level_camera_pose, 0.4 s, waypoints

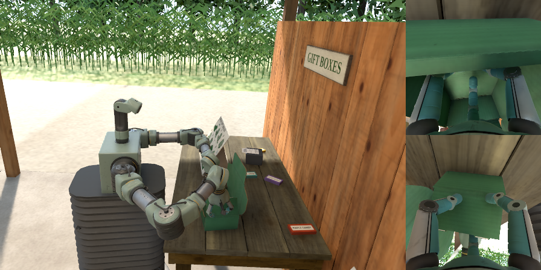R 111 793 1126, 10 92 37, -95 -3 32, 50, tips 0 -32 147, 29 17 147, -28 16 147. L 107 884 1284, 16 97 -19, 78 -1 62, 29, tips 0 23 146, 18 -10 145, -20 -12 147. Base. Camera 904, 2 36 93, 100 -5 0
R528698531510592537405497532050t500500500i500500500m500500500 L527721571516597481578499562029t500500500i500500500m500500500 B500500500

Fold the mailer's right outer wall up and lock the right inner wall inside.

R528696532510593535405498532048t500500499i497500500 L526724571515597482579499562053i534484506m499500500
